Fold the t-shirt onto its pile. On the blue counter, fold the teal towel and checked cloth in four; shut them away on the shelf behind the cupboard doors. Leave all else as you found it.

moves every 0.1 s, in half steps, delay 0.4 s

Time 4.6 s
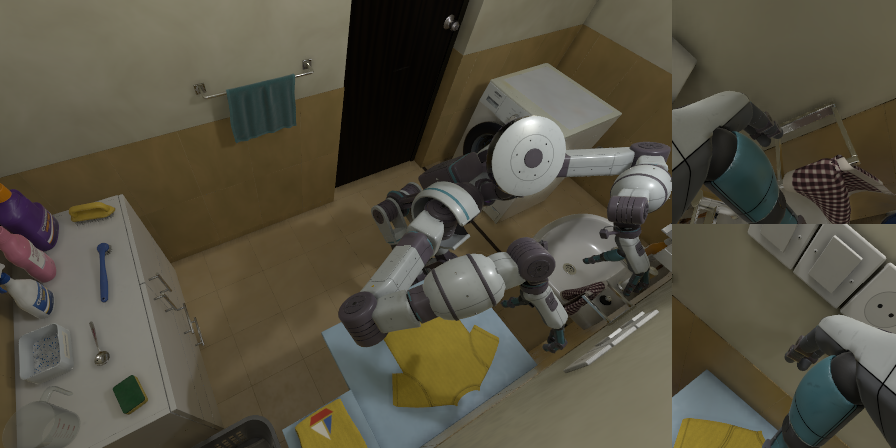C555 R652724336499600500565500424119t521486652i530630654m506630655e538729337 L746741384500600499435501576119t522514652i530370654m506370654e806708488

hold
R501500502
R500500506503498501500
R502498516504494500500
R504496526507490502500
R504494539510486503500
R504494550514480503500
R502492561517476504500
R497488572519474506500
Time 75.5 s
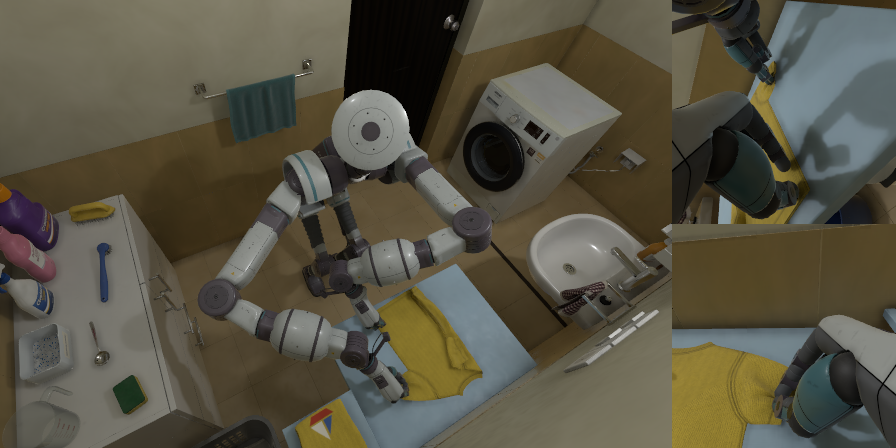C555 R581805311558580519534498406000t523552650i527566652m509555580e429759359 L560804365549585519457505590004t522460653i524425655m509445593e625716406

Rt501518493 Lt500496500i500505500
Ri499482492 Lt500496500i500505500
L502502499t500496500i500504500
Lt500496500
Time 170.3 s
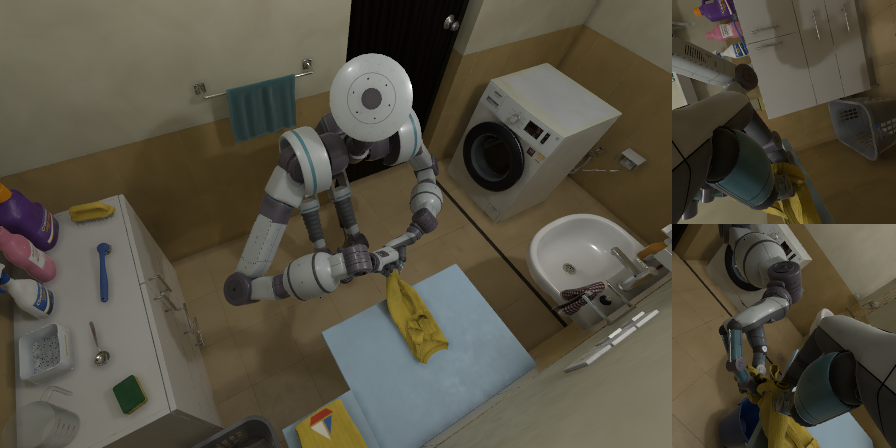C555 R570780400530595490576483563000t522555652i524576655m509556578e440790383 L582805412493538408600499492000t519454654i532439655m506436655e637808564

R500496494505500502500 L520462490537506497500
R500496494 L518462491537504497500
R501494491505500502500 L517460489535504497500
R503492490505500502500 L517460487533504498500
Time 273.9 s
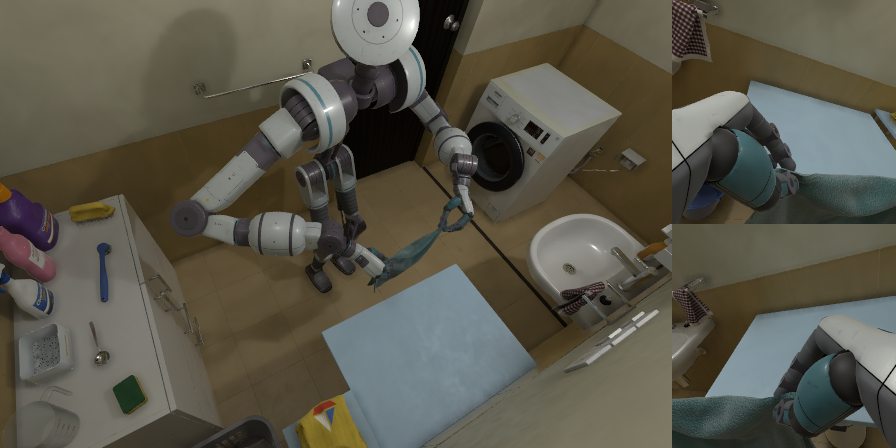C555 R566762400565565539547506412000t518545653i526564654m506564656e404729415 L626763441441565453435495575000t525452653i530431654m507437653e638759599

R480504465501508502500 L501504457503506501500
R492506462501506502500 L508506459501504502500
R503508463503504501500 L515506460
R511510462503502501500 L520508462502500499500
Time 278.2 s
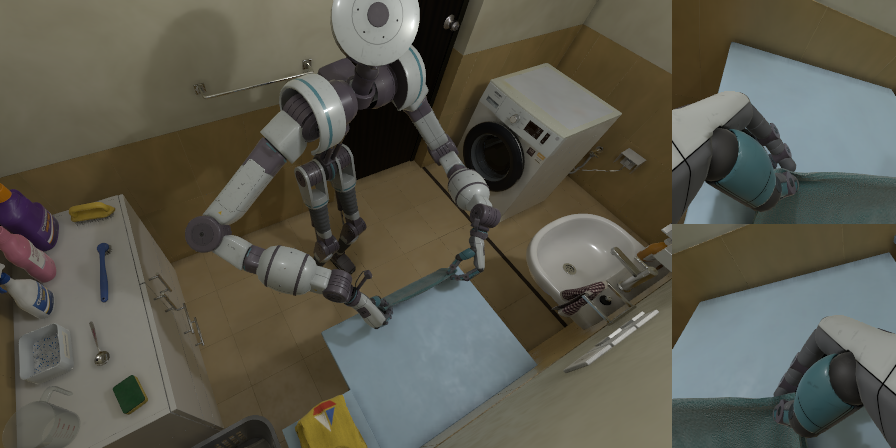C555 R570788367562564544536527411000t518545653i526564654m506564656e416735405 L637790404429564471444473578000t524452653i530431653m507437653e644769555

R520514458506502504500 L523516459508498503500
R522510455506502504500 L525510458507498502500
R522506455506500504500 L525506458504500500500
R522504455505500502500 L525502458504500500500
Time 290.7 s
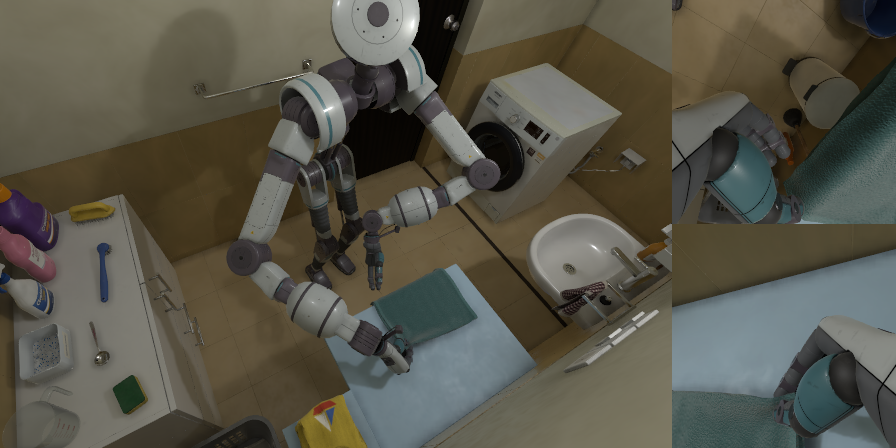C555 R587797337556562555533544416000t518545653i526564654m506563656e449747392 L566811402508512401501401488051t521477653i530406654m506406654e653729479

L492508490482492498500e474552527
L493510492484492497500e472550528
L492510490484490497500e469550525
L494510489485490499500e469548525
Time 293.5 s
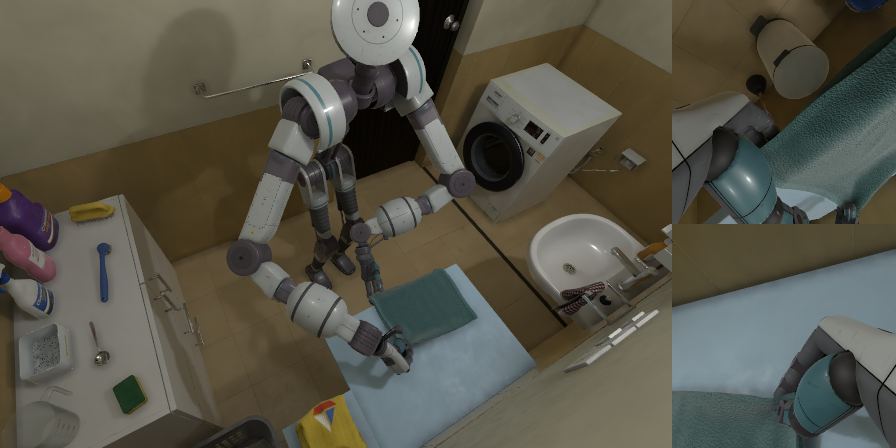C555 R587797337556562555533544416000t518545653i526564654m506563656e449747392 L566807389524486404496401513077t521491653i530393654m506393655e642753490

hold
L500496500
hold
hold
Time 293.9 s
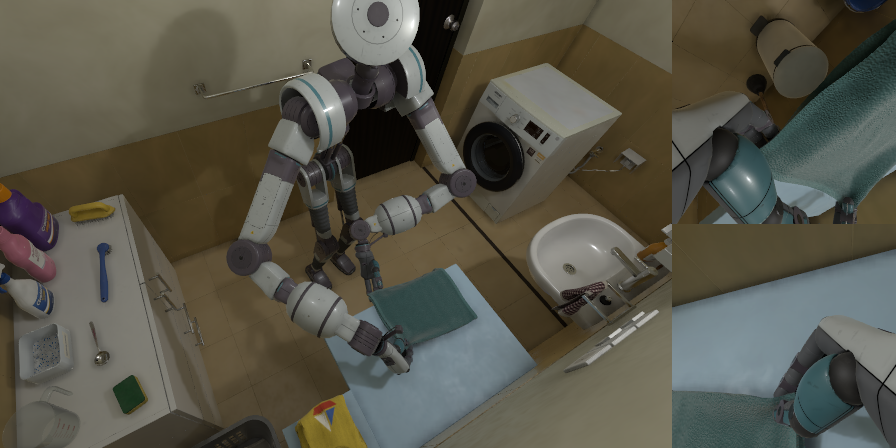C555 R587797337556562555533544416000t518545653i526564654m506563656e449747392 L565804390524486404496401513077t521491653i530393654m506393655e642751489

hold
hold
hold
L502500499
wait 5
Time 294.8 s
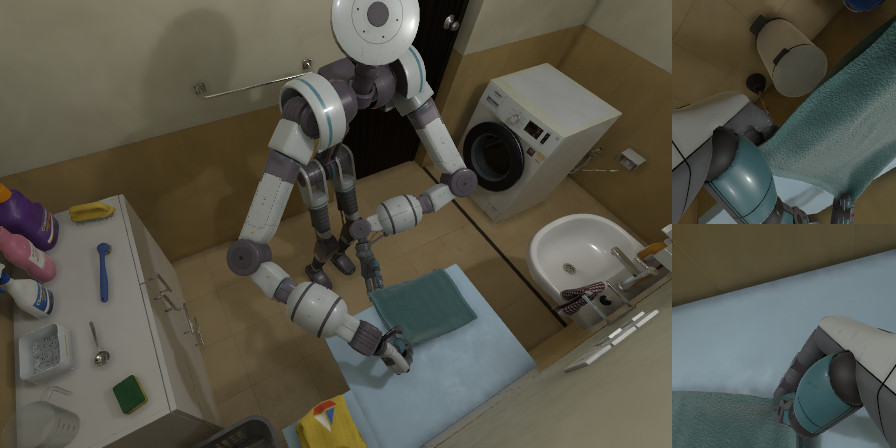C555 R587797337556562555533544416000t518545653i526564654m506563656e449747392 L565803390524486404496401513077t521491653i530393654m506393655e643751489

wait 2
L500502500501500502500t500497500i500502500m500501500
L499502498503500501500t500494500i500505500m500505500
L499502498504500500500t500494500i500506500
L500502500504500500500t500495500i500506500m500505500
L500504500505500502500t500496500i500505500m500505500
L500504500505500502500t500496500i500505500m500505500
L500502500504500500500t500496500i500505500m500505500
L500502500504500500500t500496500i500505500m500505500
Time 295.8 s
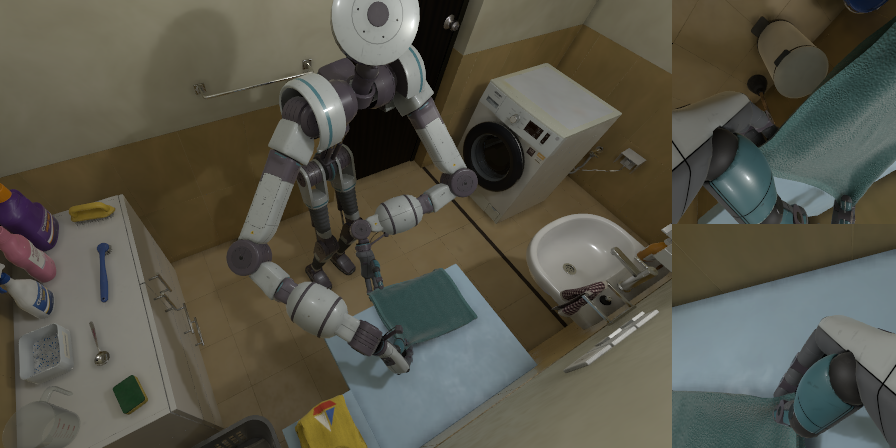C555 R587797337556562555533544416000t518545653i526564654m506563656e449747392 L565803390524488404497401512069t521486653i530397654m506397655e643751489

L500502500504500500500t500496500i500505500m500505500
L500502500504500500500t500496500i500505500m500505500
L500504500505500502500t500496500i500505500m500505500
Lt500496500i500505500m500505500
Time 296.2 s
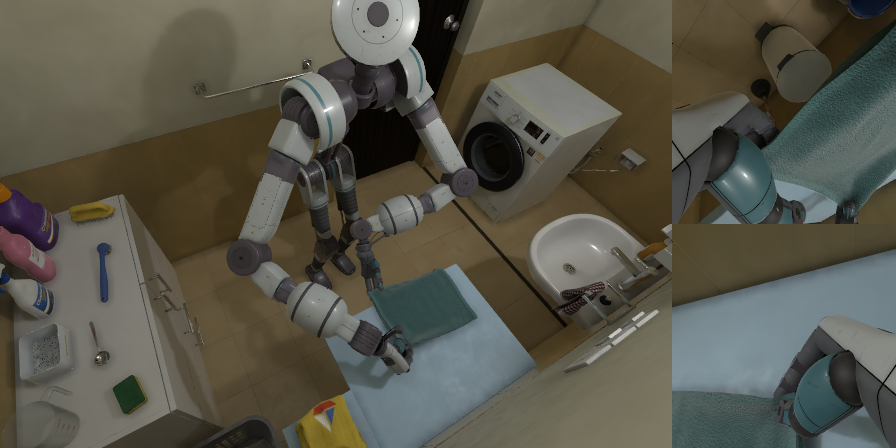C555 R587797337556562555533544416000t518545653i526564654m506563656e449747392 L565804390524491403498400508059t522482653i530403654m506402655e643750488

L500502500504500500500t500496500i500504500m500505500
L500504500504500500500t500496500i500504500m500505500
L499504498504500500500t500496500i500504500m500505500
L501504497504500500500t500496500i500504500m500505500
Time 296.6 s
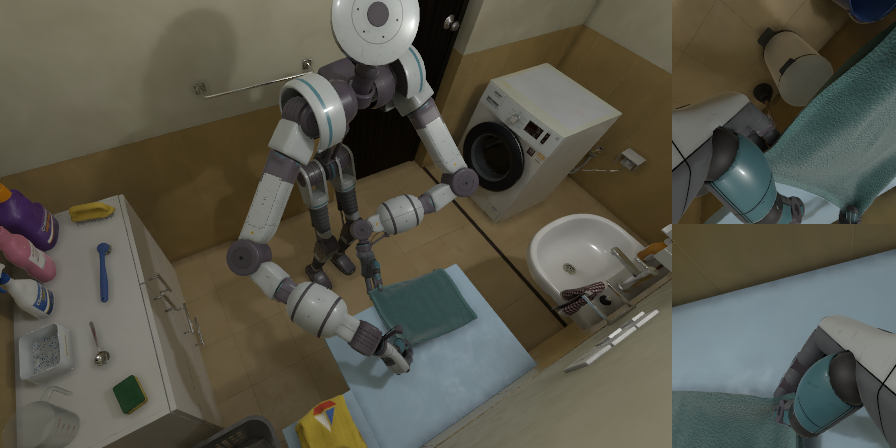C555 R587797337556562555533544416000t518545653i526564654m506563656e449747392 L565805390524495403499400505048t522477653i530409654m506408655e643750488

L502502499505500502500t500496500i500505500m500505500
L500502500t500496500i500504500m500505500
L500502500504500500500t500496500i500505500m500505500
L500504500504500500500t499496500i500505500m500505500
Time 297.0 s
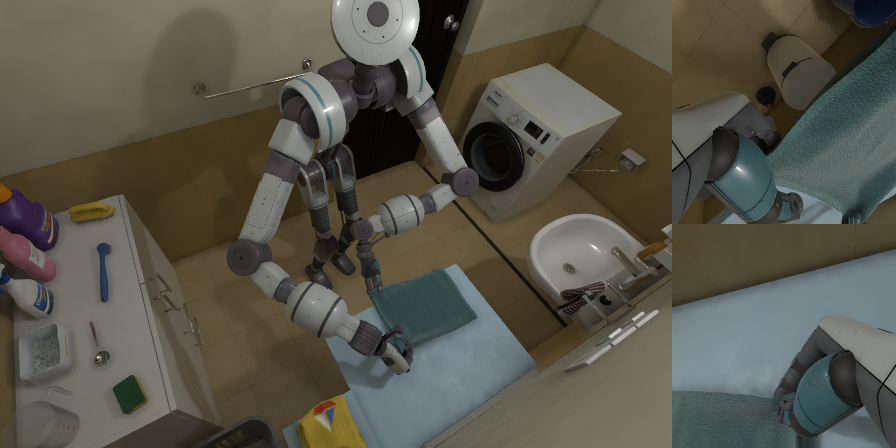C555 R587797337556562555533544416000t518545653i526564654m506563656e449747392 L565805390524498403499400502038t522473653i530414654m506414655e643749488

L502502499504500500500t499496500i500505500m500505500
L500502500504500500500t500495500i500505500m500505500
L500502500505500502500t500495500i500505500m500505500
Lt500495500i500505500m500505500
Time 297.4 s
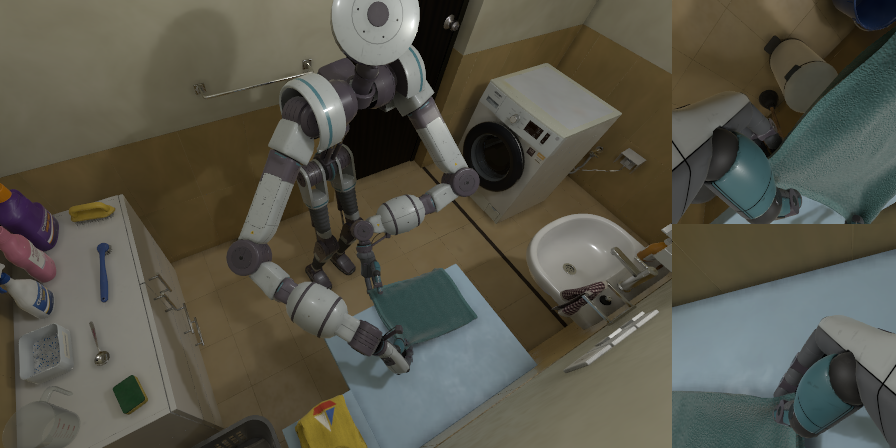C555 R587797337556562555533544416000t518545653i526564654m506563656e449747392 L565806390524501403500400499028t522469653i530419655m506420655e644749487

L502502499503500501500t500495500i500505500m500506500
Lt500495500i500505500m500506500
Lt500495500i500505500m500506500
Lt500495500i500506500m500506500
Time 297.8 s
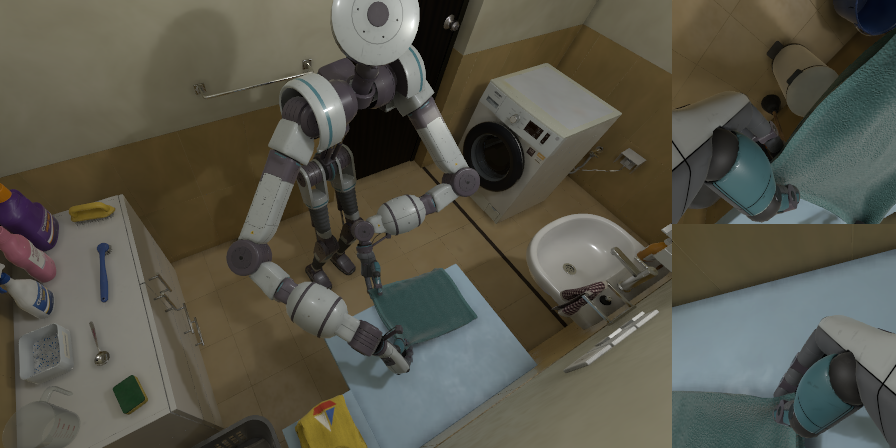C555 R587797337556562555533544416000t518545653i526564654m506563656e449747392 L565807390524504403501400496017t522463653i530425655m506426655e644748487

Lt500495500i500506500m500506500
Lt500494500i500507499m500505499
Lt500493500
Lt501487496i500510497m500505497
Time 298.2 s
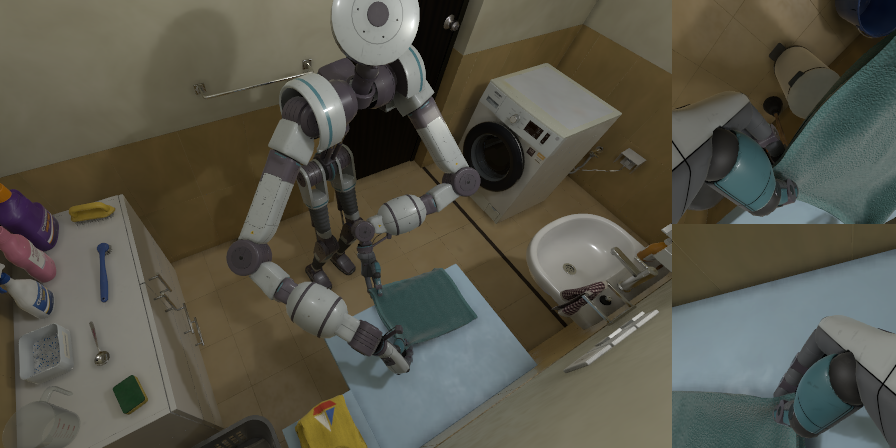C555 R587797337556562555533544416000t518545653i526564654m506563656e449747392 L566807390524505403502400495005t522458653i530431655m506433655e644748487

Lt502476492i499517494m501509496
Lt503468487i498523490m501512494
hold
hold
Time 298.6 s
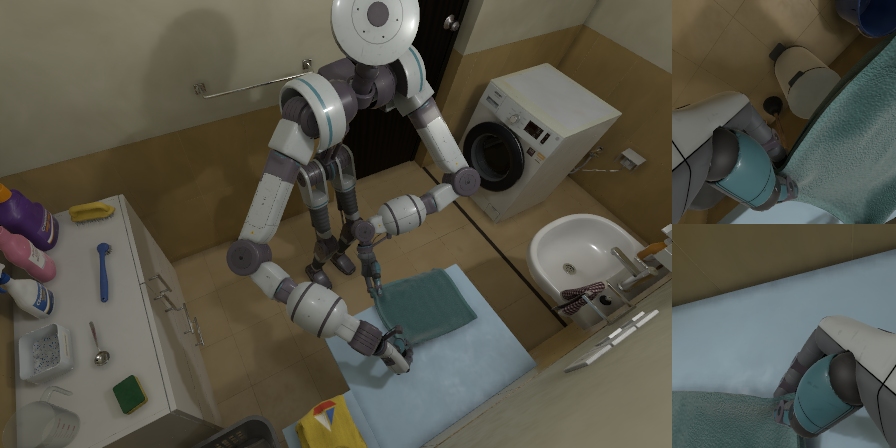C555 R587797337556562555533544416000t518545653i526564654m506563656e449747392 L566807390524505403502400495001t521457655i530434656m506437656e644748487

hold
hold
hold
hold
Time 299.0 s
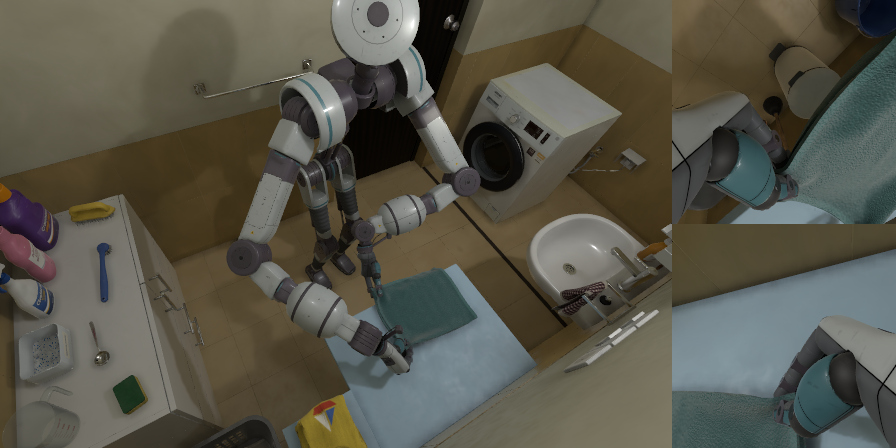C555 R587797337556562555533544416000t518545653i526564654m506563656e449747392 L566807390524505403502400495000t523456654i532436655m506439655e644748487

R504492500498500505500 L503490501499500509500
R510482503493500511500 L505480502496498519500
R512476504490500514500 L508472503494498524500
R510478505489500517500 L509474507495498526500
R510480505491500516500e512482481 L508476505497498525500
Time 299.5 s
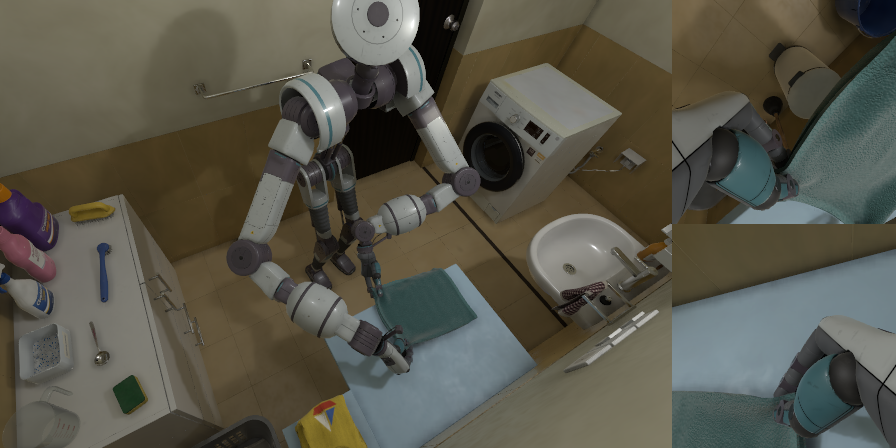C555 R587797337556562555533544416000t518545653i526564654m506563656e449747392 L566807390524505403502400495000t523456654i533436655m506439655e644748487

R513476501490500514500 L508476505497498525500
R515480505490500514500 L508476505496498523500
R515480507490500514500 L514476508494496524500
R517480506490498514500 L514476508495496526500
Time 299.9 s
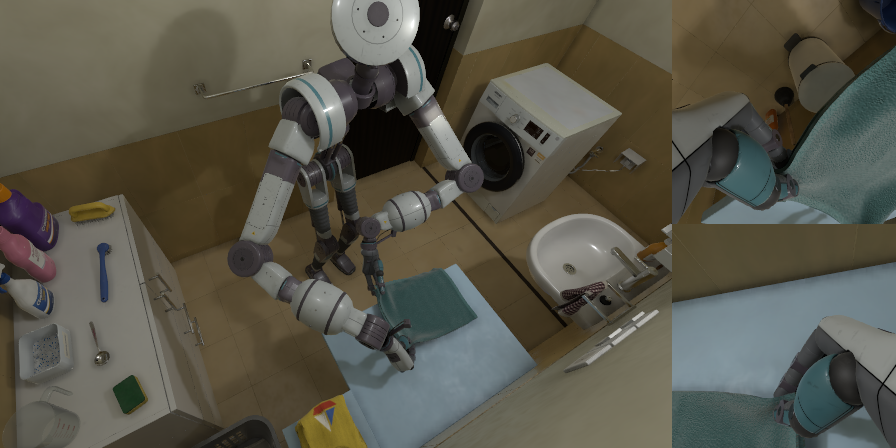C555 R588793338551570551529542414000t518545653i526564654m506564656e451744389 L567802390525506403517401498000t523456654i533436655m506439655e649748492

R517478506490498514500 L514478510495496526500
R520480507491500516500 L516476509495498526500
R523480510489500517500 L516476509495498527500
R530478512487498518500 L523474510494496530500i496520491
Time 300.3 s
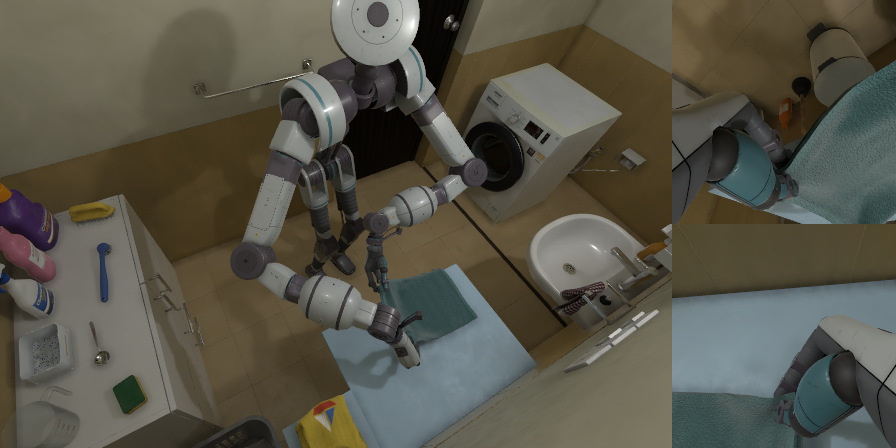C555 R591789338543578546525539411000t518545653i526564654m506564656e454742386 L569797391526507404533406502000t522456654i533437655m506439655e654747499

R531478514486498520500 L525474514493494533500
R535478514487498522500 L530474517492494535500e527496567
R538476516487498522500 L530474517492494535500i500521491
R541478519487498522500 L534474517492494535500
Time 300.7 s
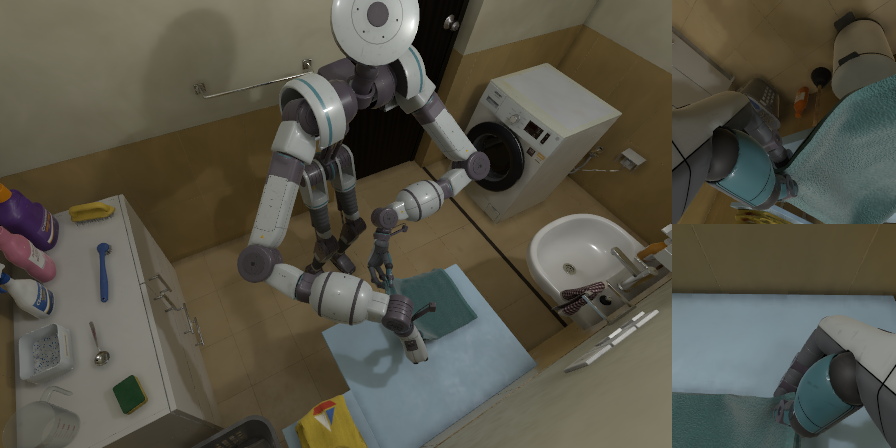C555 R595785340535585540521535409000t518545653i526564654m506564656e461740383 L572793393527509404550414506000t522456654i533437655m506439655e659747508

R541482519485500523500 L533478520491494538500
R544484520485498523500 L536480521491494538500
R545486522485498523500e574486487 L536484521490494536500
R545490522487498522500 L538486520490494536500
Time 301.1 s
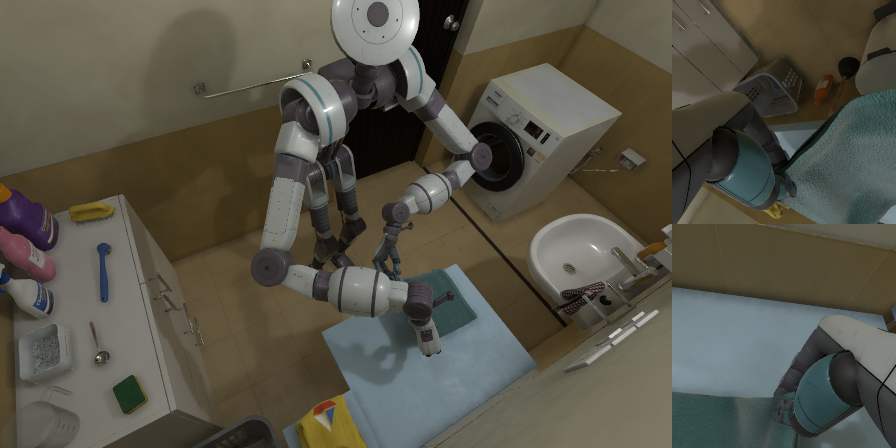C555 R601781343521592532518529406000t518545653i526564654m506564656e472739379 L578787396529511405569429513000t520456654i528436655m506439655e664746521

R546490521487498522500 L538488520490494536500
R547494523487498522500 L538490520490492536500
R549494522485498523500 L538492522488492537500
R547498523485498523500 L538496522488492537500
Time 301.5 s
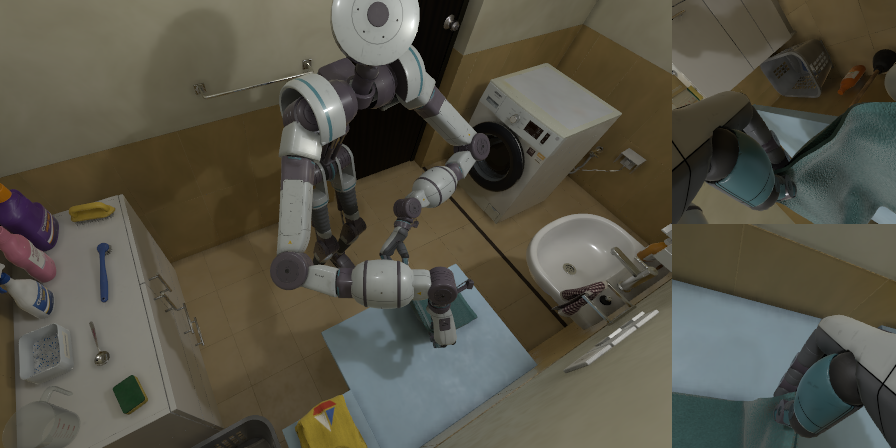C555 R609778347506597523515522404000t518545653i526564654m506564656e487738377 L586783400530513406584450520000t520456654i528436655m506439655e666747538

R547500523485498523500 L540498521490492536500
R545504523485496523500e579484506 L538502522490492536500
R545506523487496522500e578482509 L538504522488492537500
R545508522487498522500e578484515 L536508521488492537500
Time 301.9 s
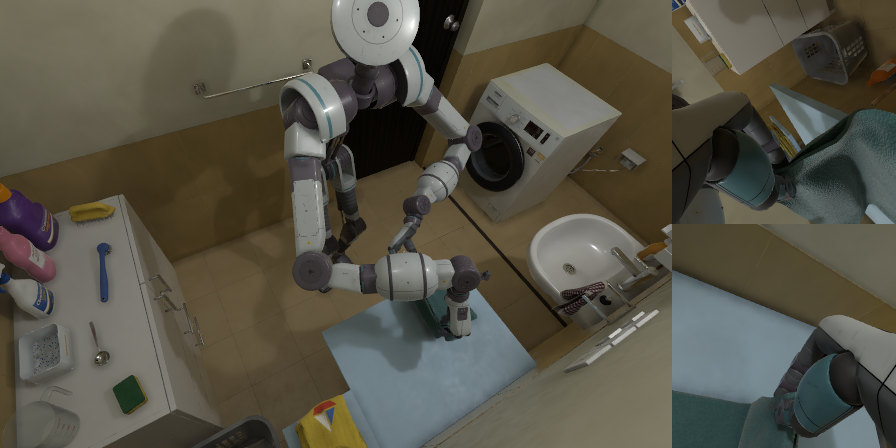C555 R618777351491599514513515402000t518545653i526564654m506564656e504735376 L593781405532514406593475528000t519456654i528436655m506438655e663752555

R545508522487498522500 L538508520487490535500
R543514522487498522500 L536512521489490534500
R540516521487496522500 L533516520490490536500
R540516521485496523500 L532516518488490537500
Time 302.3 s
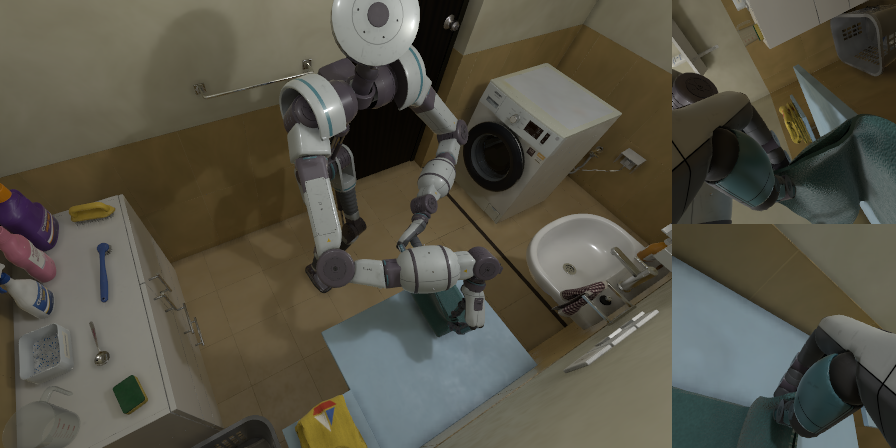C555 R626778356475597504514507401000t518545653i526564654m506564656e520733378 L602781409533516407594502533000t519456654i528436655m506438655e653759571

R538518520484496521500 L532520516487488535500
R535520519486498520500 L530522517489488534500
R532522516488498519500 L526522513489488534500
R528520513490498519500 L524520512490490530500
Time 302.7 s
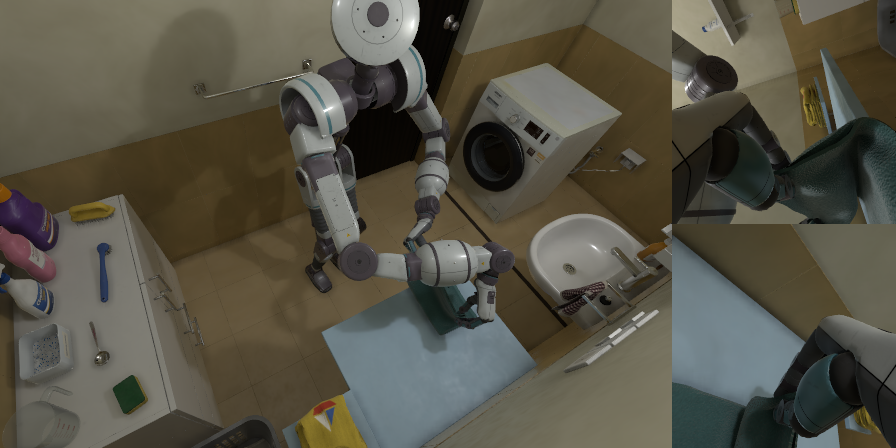C555 R634780360460592495514501401000t518545653i526564654m506564656e536730383 L609783413533518407589528537000t519456654i528437655m506438655e638767583

R524520512489496517500 L519522510491490527500
R521518509491496516500 L516520509491490527500
R519520510490498514500 L512520508492492524500
R518518508490498514500 L512520508492492524500
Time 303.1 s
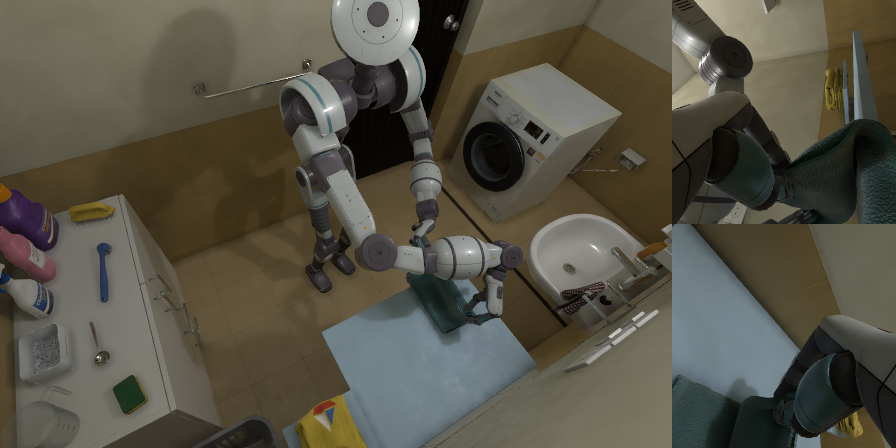C555 R641784364447584486516494402000t518545653i526564654m506564657e550729390 L616787417535519408576551540000t518456654i528437655m506438655e623775589

R516518509490496514500e540494532 L511520507492492524500
R515520507493496515500e538494533 L510522505492492524500
R513520506493498515500 L508520503493492522500
R511522507492498514500 L506524504494490524500
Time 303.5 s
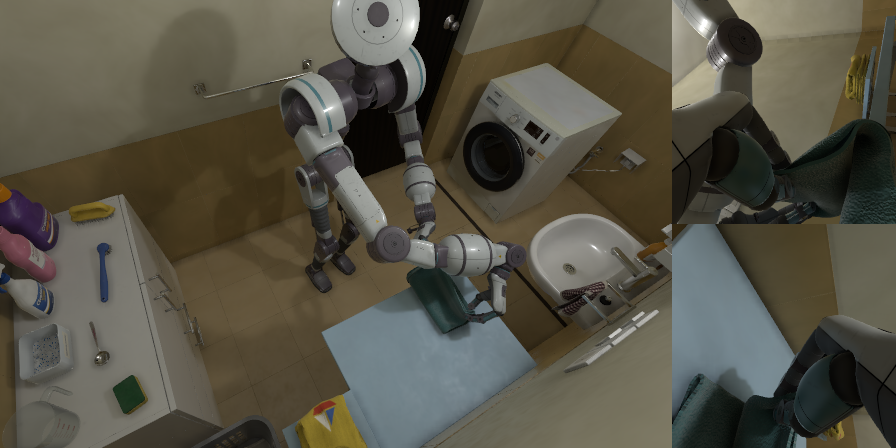C555 R645788366438576480519490402000t518545653i526564654m506564657e560728398 L620791419536520409563567540000t518456654i528437655m506438655e611779590

R510520505490498514500 L506522504492492524500
R510520505490496514500 L505522502492492524500
R510520505492496514500 L505520502493492522500
R508514503 L501516502497494514500
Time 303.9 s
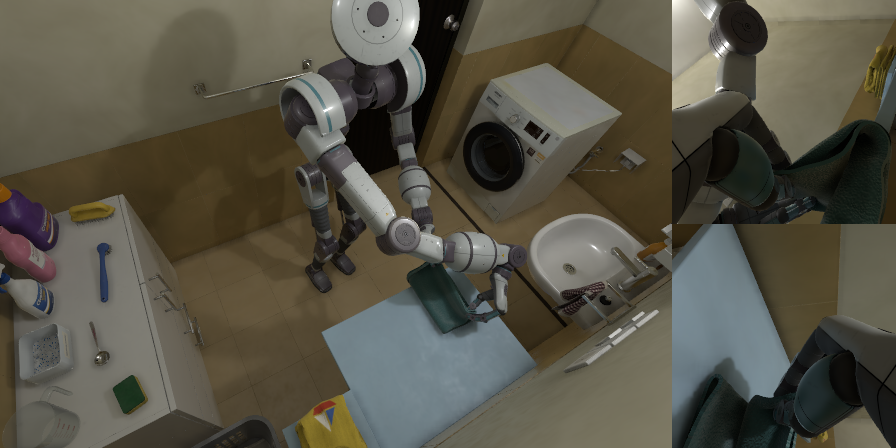C555 R648792367430567475522486403000t518545653i526564654m506564657e569728405 L622795420537521410549578538000t518456654i528437655m506437655e603782590

hold
R501498497498500501500
hold
L498502501
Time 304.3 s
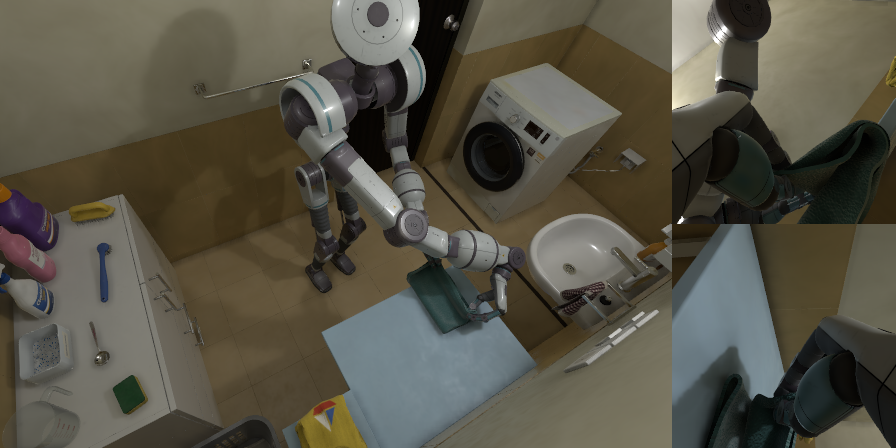C555 R649796368424558470525483405000t518545653i526564654m506564657e576729415 L624800421538522410534587536000t518456654i528437655m506437655e594785588

hold
Rt506526490i503484493m501489493
R504500499t505513495i503495497m500500496
R507500502t504496499i503512500m499517500
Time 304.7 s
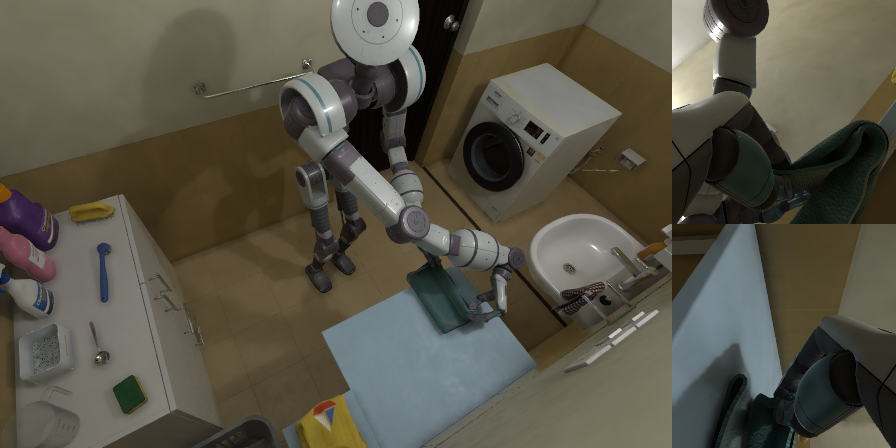C555 R650796369423556470525482405000t518545653i526564654m506564657e577729417 L624800421539522411531588535000t518456654i528437655m506437656e592786587

R510500505t502487500i501520500m500515499
R510500505t502485501i501521501m500514499
R510500505t501487501i500513501m500509499
R508500505t500496501i500504501
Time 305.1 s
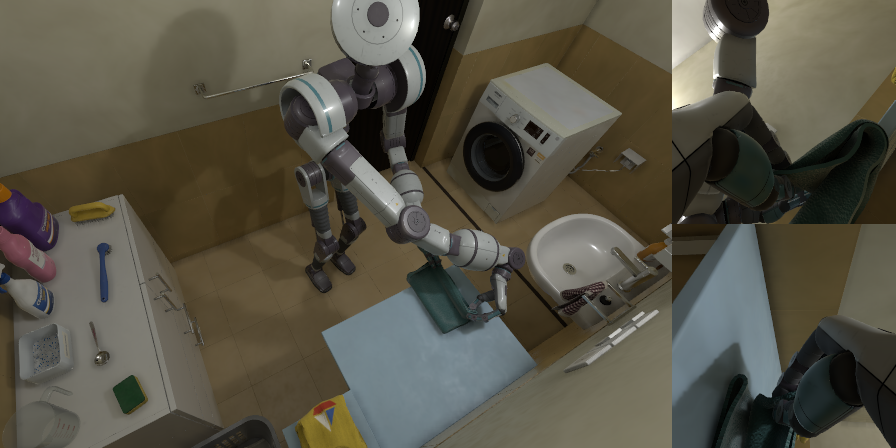C555 R650796369423556470525482405000t519545653i529564654m506564656e578729417 L624800421539522411531588535000t518456654i528437655m506437656e592786587

R510498505i500499500
R512498504t500502500m500501500
R513496506
R513494506
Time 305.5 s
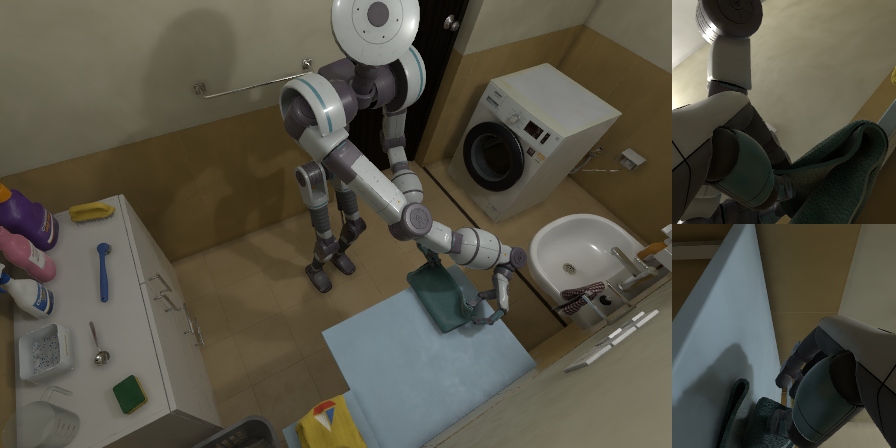C555 R652797369423556470525482405031t521531653i530585654m506581654e580729420 L624801422539522411531588536000t518456654i528437655m506437655e592786588

R513490506501498497500
R513484506502500495500
R512478504504500494500
R513472506503500492500
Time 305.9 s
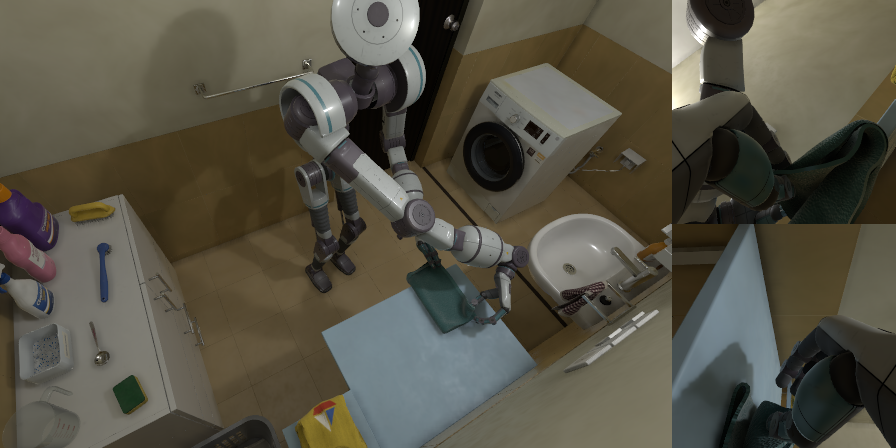C555 R654796370423556470525482405032t521532653i530584655m506584654e582728424 L624801421539522411531588536000t518456654i528437655m506437655e592786588

R513466506505500490500
R515462505507500489500
R515460505507500489500
R513468506505500492500
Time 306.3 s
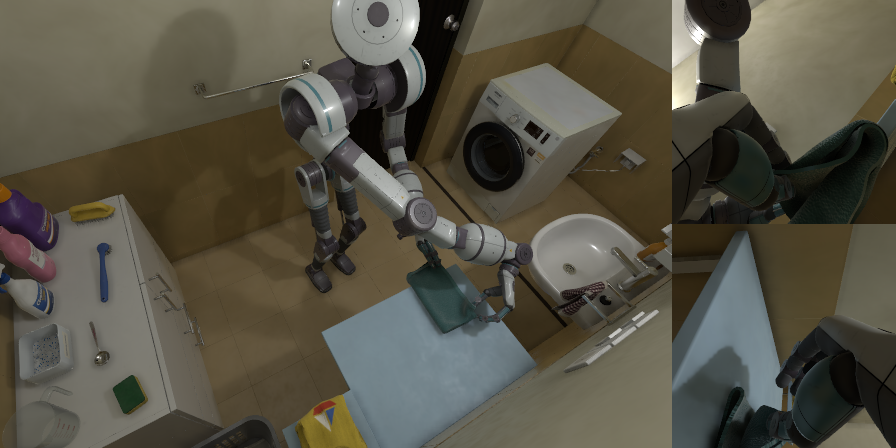C555 R657793372425559470525483405032t522532653i530584655m506584654e583726423 L624801421539522411531588536000t518456654i528437655m506437655e592786587

R506484504
R503494501501502497500
R500500500
R499500498500500500500
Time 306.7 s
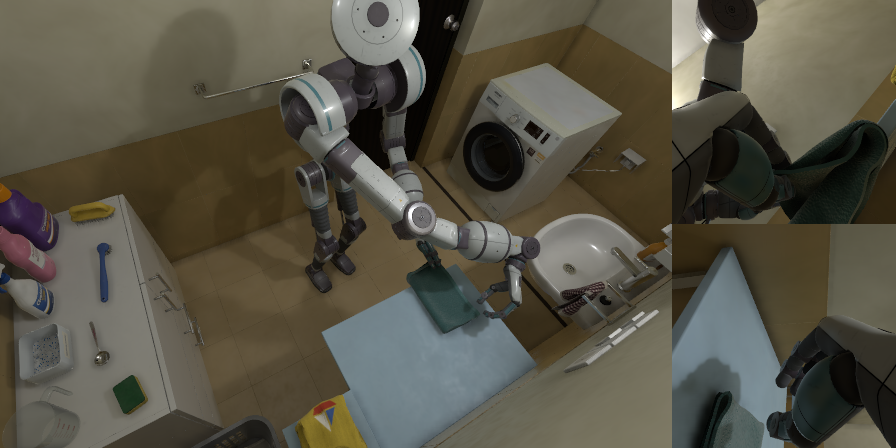C555 R660786373430565472524485404032t522532653i530584655m506584654e581723417 L624801421539522411531588536000t518456654i528437655m506437655e592786587

Re501492497
R496500501501498497500 L500498500t506470488i501518492m501510494
R488494502504494488500 L502496499t505484494i502506497m500500497
R475496503507490480500e433504420 L502496499t504502498i502488501m500484501
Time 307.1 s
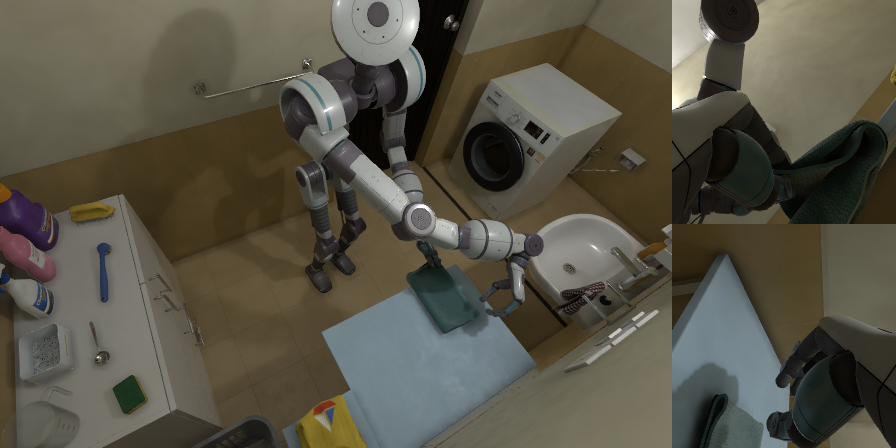C555 R661784374431568474523486404032t522532653i530584655m506584654e580722416 L624801421539522411531588536000t518456654i528437655m506437655e592786588

R466494500509488477500e424498413 L500496500t503512500i501481500m501486500
R467492502509488477500e424500424 L500494500t503514500i500480499m501481499
R468496506509488479500 L503496501498500501500t501513501i500486499m501490499
R468500506509488479500 L503496501t500504500i500495500
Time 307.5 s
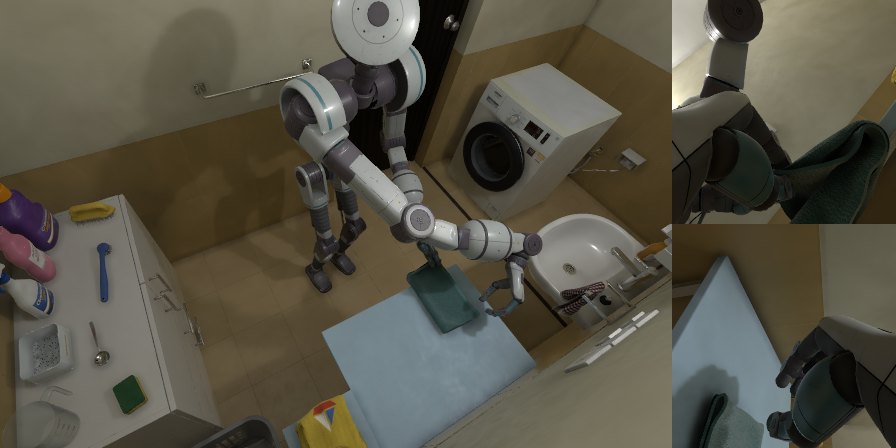C555 R661783374434570473525486404032t522532653i530584655m506584654e577722412 L624800422539522411531588536000t518456654i528437655m505436655e592786587

R467502504509488477500 L503496501m500499500
R467504502509488477500 L501496502
R465512503509488477500 L500500504t500499500i500501500
R465512505509490479500 L500500504
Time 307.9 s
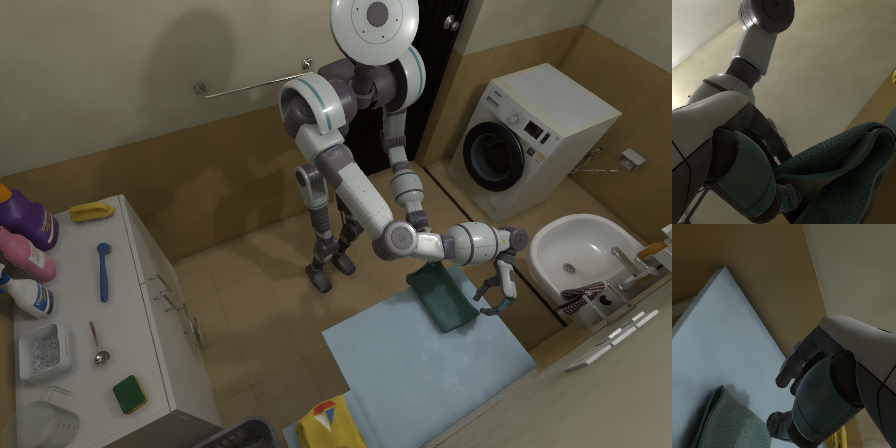C555 R655782374449581471531487406032t522532653i530584655m506584654e561723395 L624799421539522411531588535030t522467653i530417654m506417654e592786588

R467512504507490480500 L498500507
R467516504507490480500 L496500512
R469518503508490482500e431512477 L494500519
R472520504507490485500 L492498524
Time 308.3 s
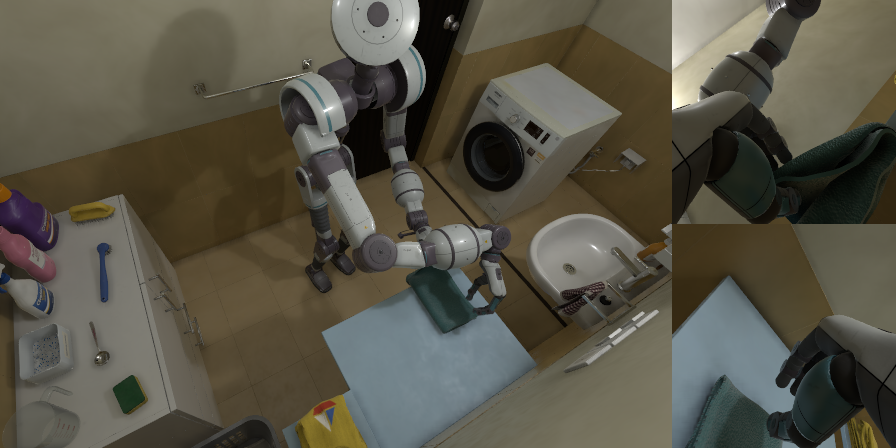C555 R649784375465590472538486408032t522532653i530584655m506584654e545727386 L625799422539522410531588535031t521468653i530416655m506416654e592785588

R475520503505492485500 L489498528
R474524504505492485500e439532497 L488498530
R474524504505492485500 L487500533
R474524504505492485500 L487500533
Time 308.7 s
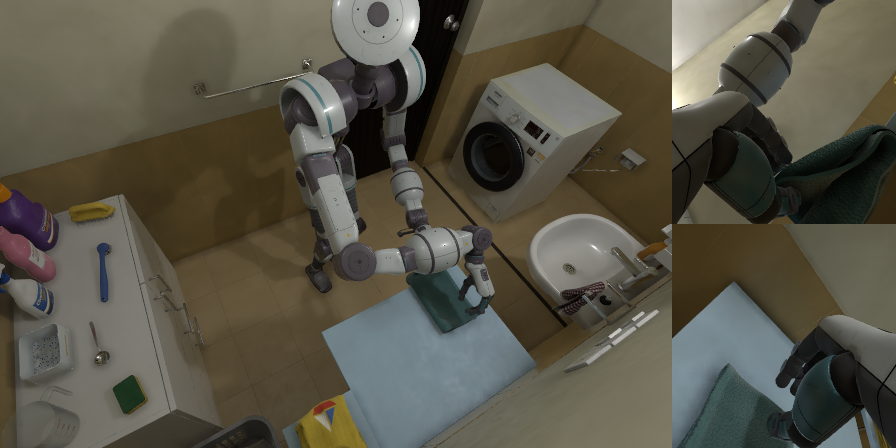C555 R643787376480595475543486411032t522532653i530584655m506584654e530731381 L624799424539522410531588535031t521468653i530416655m506416654e592785590

R475522501505492485500 L489498532
R479520501506492487500 L491500527
R487514501 L495500515
hold
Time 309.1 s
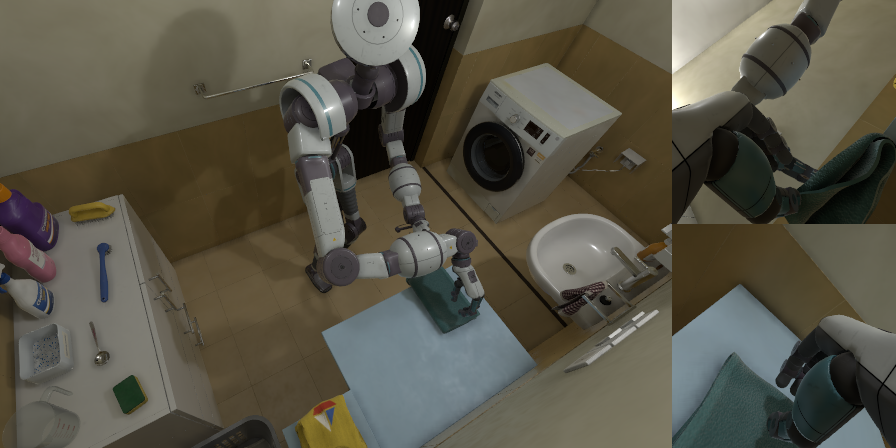C555 R638791377491597478546484413032t522532653i530584655m506584654e518736379 L621799431539522410531588535031t521468653i530416655m506416654e590783596

hold
hold
R500500500
hold
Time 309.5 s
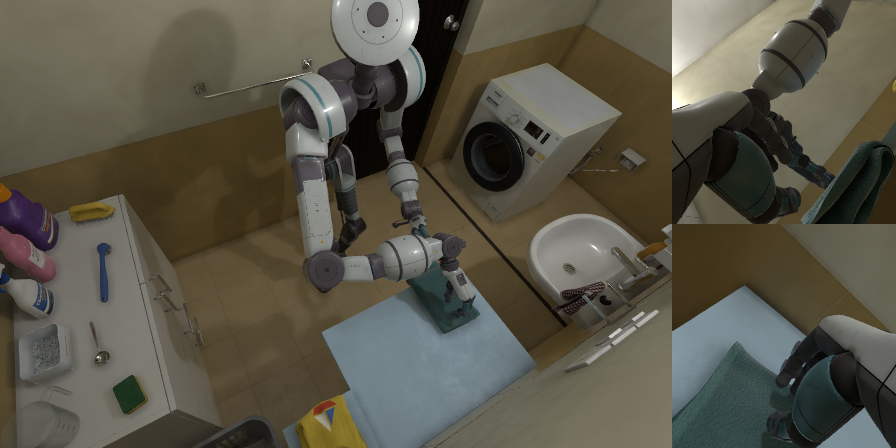C555 R634795377501598481549483415032t522532653i530584655m506584654e508738378 L619798436539522410531588535031t521468653i530416655m506416654e588781601

hold
hold
hold
hold
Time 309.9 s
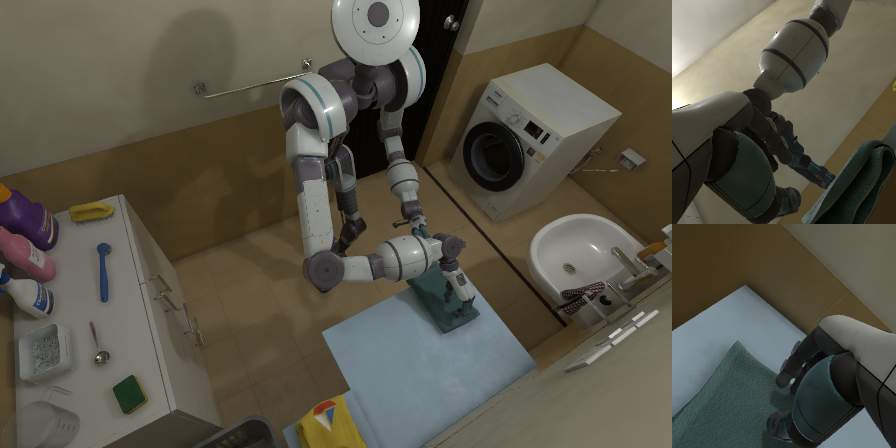C555 R634795377501598481549483415032t522532653i530584655m506584654e508738378 L620798436539522410531588535031t521468653i530416655m506416654e588781601

hold
hold
hold
hold
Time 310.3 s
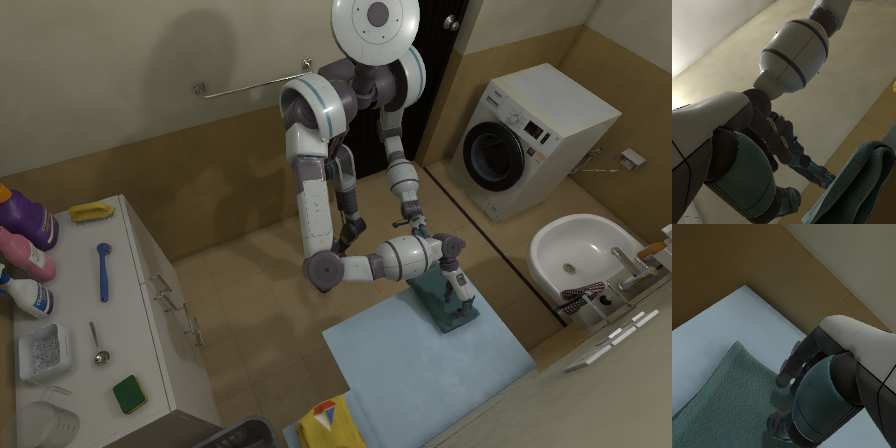C555 R634795377501598481549483415032t522532653i530584655m506584654e508738378 L619798436539522410531588535031t521468653i530416655m506416654e588781601

R500502500
R501508497505502502500
R501514497511502502500
R503518497514502503500
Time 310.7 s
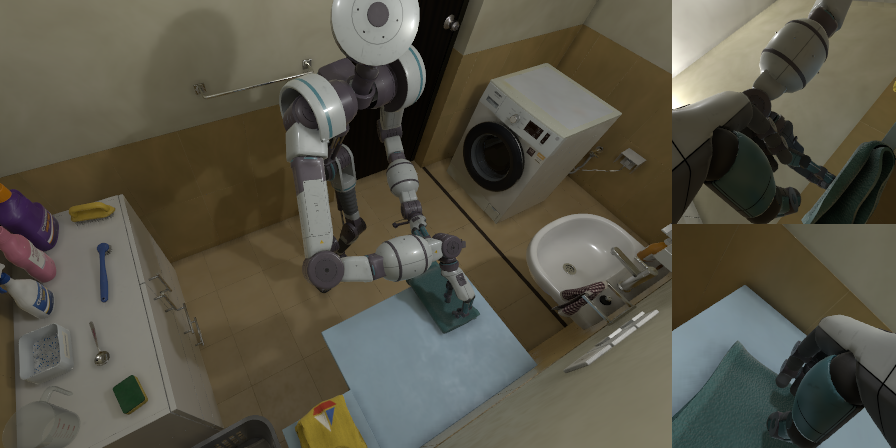C555 R634795377501598481549483415032t522532653i530584655m506584654e508738378 L619798436539522410531588535031t521468653i530416655m506416654e588781601

R503520497514500503500
R502518495514502503500
R500516496514502503500
R501510497
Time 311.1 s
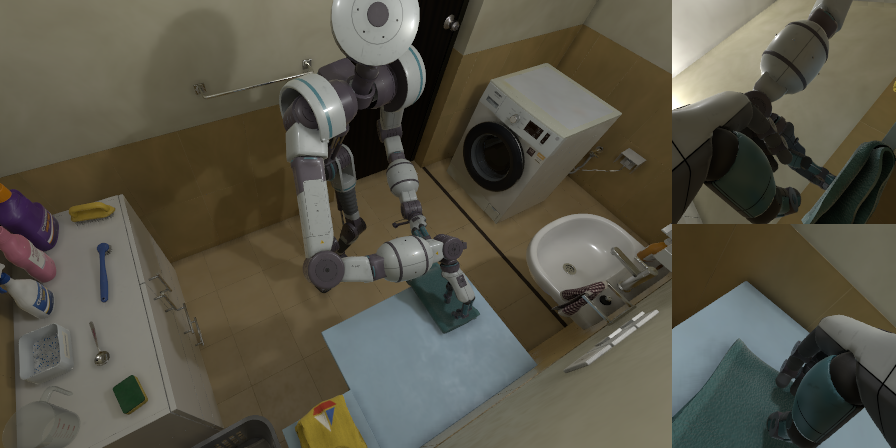C555 R634796377499599484549487414032t522532653i530584655m506584654e508738379 L619798436539522410531588535031t521468653i530416655m506416654e588781601

hold
hold
hold
R500502500
